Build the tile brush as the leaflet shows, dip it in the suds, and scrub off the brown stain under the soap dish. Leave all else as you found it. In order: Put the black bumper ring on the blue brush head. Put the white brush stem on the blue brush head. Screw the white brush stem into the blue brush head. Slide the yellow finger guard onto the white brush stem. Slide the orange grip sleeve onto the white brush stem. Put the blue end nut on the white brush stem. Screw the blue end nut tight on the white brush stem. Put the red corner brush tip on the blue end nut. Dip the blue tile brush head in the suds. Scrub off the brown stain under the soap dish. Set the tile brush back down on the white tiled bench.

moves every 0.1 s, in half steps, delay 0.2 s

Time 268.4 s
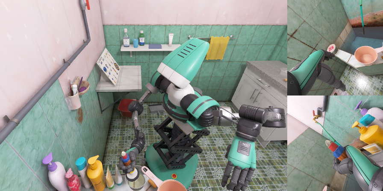C537 R488660326534484407406495467000t519554612i521545594m505535572r491529567l481529568e482687460 L574636316500600501546500589096t515512623i521394624m504394625r487393622l472396602e651627374

R487424500
R490438502e474454493
R495462502e484470496
Re494486499
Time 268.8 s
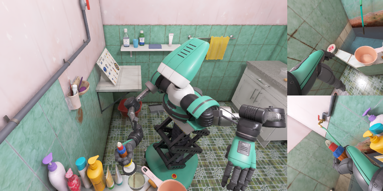C537 R485645326534483407406495467000t519554612i521545594m505535572r491529567l481529568e477678458 L574636316500600501546500589096t515512623i521394624m504394625r487393622l472396602e651627374

hold
hold
hold
hold
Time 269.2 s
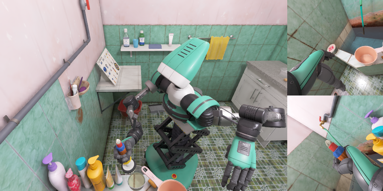C537 R485643326534483407406495467000t519554612i521545594m505535572r491529567l481529568e476676458 L574636316500600501546500589096t515512623i521394624m504394625r487393622l472396602e651627374

hold
hold
hold
hold
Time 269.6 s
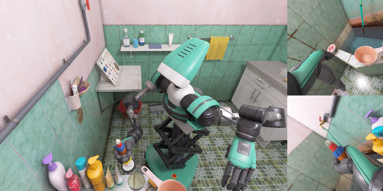C537 R485643326534483407406495467000t519554612i521545594m505535572r491529567l481529568e476676458 L574636316500600501546500589096t515512623i521394624m504394625r487393622l472396602e651627374

hold
R490508533501504503500
R479518568500506504500
R467530600498508508500
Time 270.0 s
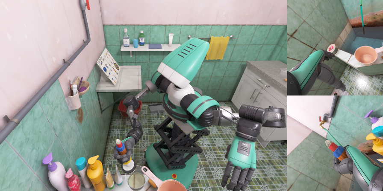C537 R485644328533484407406495467000t519554612i521545594m505535572r491529567l481529568e475677460 L574636315500600501546500589096t515512623i521394624m504394625r487393622l472396602e651627374

R463532611497508510500
R464538619498510513500
R466538620498508517500
R467542618498508521500e509524628
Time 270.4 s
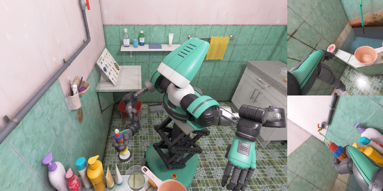C537 R477650349528484405404489474000t519554612i521545594m505535572r491529567l481529568e472684480 L574636316500600501546500589096t515512623i521394624m504394625r487393622l472396602e651627374

R467544618498506526500e520520627
R467546618499504533500e536522626
R466548615499502538500e551524620
R467546600500502543500e552516601
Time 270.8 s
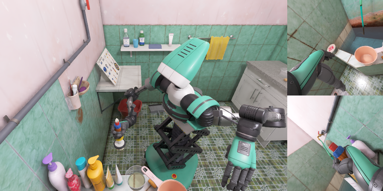C537 R470659372525487404406472479000t519554612i521545594m505535572r491529567l481529568e475688506 L574636316500600501546500589096t515512623i521394624m504394625r487393622l472396602e651627374

R468546585502500544500e525484583
R467544578503500547500e497446572
R459546580506496555500e481424564
R454546582507494564500e481424551
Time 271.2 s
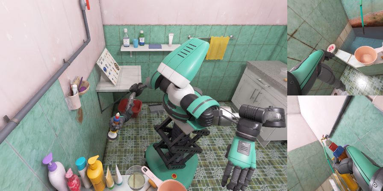C537 R462669391526495404418446480000t519554612i521545594m505535572r491529567l481529568e481686524 L574636316500600501546500589096t515512623i521394624m504394625r487393622l472396602e651627374

R450550576513490572500
R449546564515488573500
R446544553518488574500
R443540545521488574500
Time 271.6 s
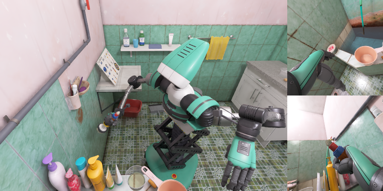C537 R451681406528517406458414472000t519554612i521545594m505535572r491529567l481529568e477672532 L574636316500600501546500589096t515512623i521394624m504394625r487393622l472396602e651627374

R442538538523486573500
R442534533524486568500
R446530526522488563500
R454524519520490553500
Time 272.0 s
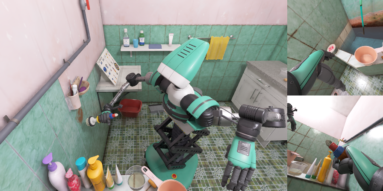C537 R441689413523540411500409459000t519554612i521545594m505535572r491529567l481529568e473666530 L574636316500600501546500589096t515512623i521394624m504394625r487393622l472396602e651627374

R472514510513494531500
hold
hold
R502498501502500501500
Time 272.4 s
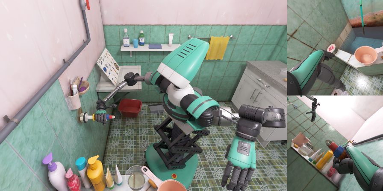C537 R434693416515552416524415452000t519554612i521545594m505535572r491529567l481529568e471664527 L574636316500600501546500589096t515512623i521394624m504394625r487393622l472396602e651627374

hold
R496496500
R479494501
R462492499497500501500
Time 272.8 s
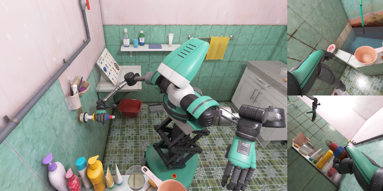C537 R434692416515552416524416452000t519554612i521545594m505535572r491529567l481529568e470664527 L574636316500600501546500589096t515512623i521394624m504394625r487393622l472396602e651627374

R455490500
R461492498
R469492500500502500500
R478494500
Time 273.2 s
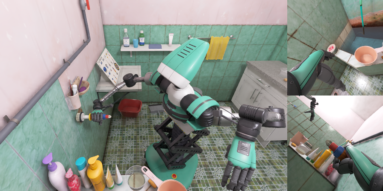C537 R426691416516551415524415453000t519554612i521545594m505535572r491529567l481529568e468665521 L574636316500600501546500589096t515512623i521394624m504394625r487393622l472396602e651627374

R484494501
R488496501499500502500
R493498501
hold
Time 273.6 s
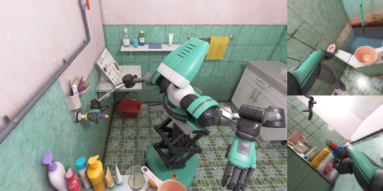C537 R422690415515551415523415453000t519554612i521545594m506535572r491529567l481529568e467665519 L574636316500600501546500589096t515512623i521394624m504394625r487393622l472396602e651627374

hold
hold
R494496508
R492494546500500500500
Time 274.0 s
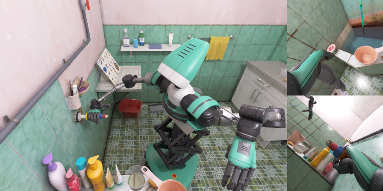C537 R422690415515550415523415453000t519554612i521545594m506535572r491529567l481529568e467665519 L574636316500600501546500589096t515512623i521394624m504394625r487393622l472396602e651627374

R492492586
R491494614499500502500
R491496619e522478549
R492498617
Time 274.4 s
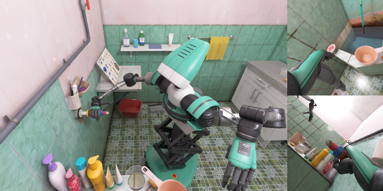C537 R421689432514550414524414454000t519554612i521545594m506535572r491530567l481529568e470663527 L574636316500600501546500589096t515512623i521394624m504394625r487393622l472396602e651627373

R491500601
R493522530507498499500
R497540449514498498500
R498534398514500498500
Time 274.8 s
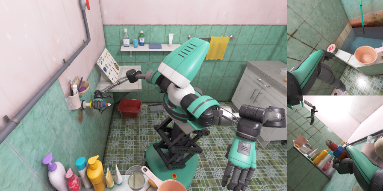C537 R421690446514551415524415453000t519554612i521545594m506535572r491530567l481529568e474660533 L574636316500600500546500589096t515512623i521394624m504394625r487393622l472396602e651627374

R497516386
R497502386
R497502400
R495520475507496499500
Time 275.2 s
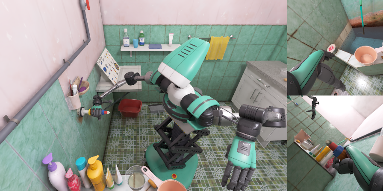C537 R422695425513556418524418448000t519554612i521545594m506535572r491530567l481529568e469664524 L574636316500600500546500589096t515512623i521394624m504394625r487393622l472396602e651627374

R492538559514496498500
R491532610514498498500e516482544
R493514620e519478550
R492500617
